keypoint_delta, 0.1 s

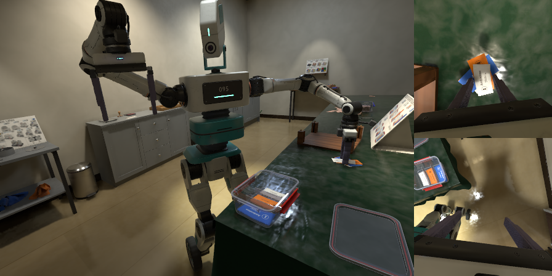R -236 87 576, 0 100 0, -93 0 -37, 128. L 663 447 900, 0 100 0, -44 0 -90, 58. Base. Camera 464, -2 30 95, 100 8 0

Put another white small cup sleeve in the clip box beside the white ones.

R500500500 L500500500503499506498499494 B500500500
